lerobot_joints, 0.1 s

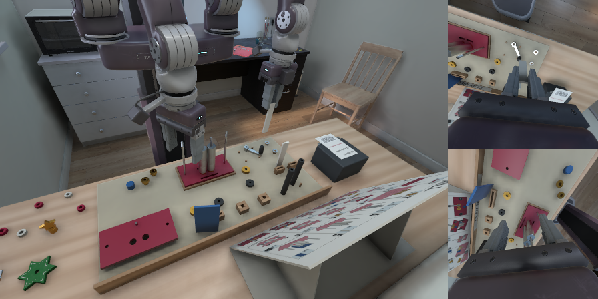R joints -14 33 27 91 0 29 -108, 452 -90 175, 0 0 -100, -85 -53 0, 66. L joints 7 18 31 114 10 17 -12, 365 215 195, 1 -5 -100, -8 100 -5, 21. Torso joints 867. Base. Camera 815 -184 497, -67 37 -65, 44 90 5
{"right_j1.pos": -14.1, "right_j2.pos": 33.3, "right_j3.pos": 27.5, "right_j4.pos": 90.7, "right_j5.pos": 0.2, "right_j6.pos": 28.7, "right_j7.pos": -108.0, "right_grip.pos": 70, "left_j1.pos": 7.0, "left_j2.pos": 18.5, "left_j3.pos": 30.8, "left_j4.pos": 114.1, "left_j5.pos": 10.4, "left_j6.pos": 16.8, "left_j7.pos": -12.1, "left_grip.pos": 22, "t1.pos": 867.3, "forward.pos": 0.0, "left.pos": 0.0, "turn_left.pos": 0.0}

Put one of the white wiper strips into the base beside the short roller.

{"right_j1.pos": -9.6, "right_j2.pos": 38.3, "right_j3.pos": 25.6, "right_j4.pos": 85.1, "right_j5.pos": -0.4, "right_j6.pos": 30.8, "right_j7.pos": -128.6, "right_grip.pos": 70, "left_j1.pos": -0.7, "left_j2.pos": 13.8, "left_j3.pos": 34.2, "left_j4.pos": 118.9, "left_j5.pos": 18.6, "left_j6.pos": 13.6, "left_j7.pos": -14.2, "left_grip.pos": 0, "t1.pos": 867.3, "forward.pos": 0.0, "left.pos": 0.0, "turn_left.pos": 0.0}
